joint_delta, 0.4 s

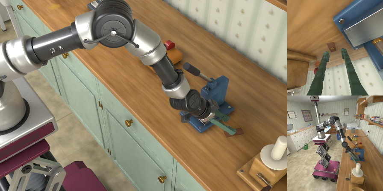R joints 29 64 -11 87 134 20 -136, 667 -411 46, 62 -27 -74, 41 91 1, 43. Torso joints 339. Camera -10 -835 1062, 39 54 -75, 79 -61 -3

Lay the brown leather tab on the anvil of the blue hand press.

R507516502484491503502500
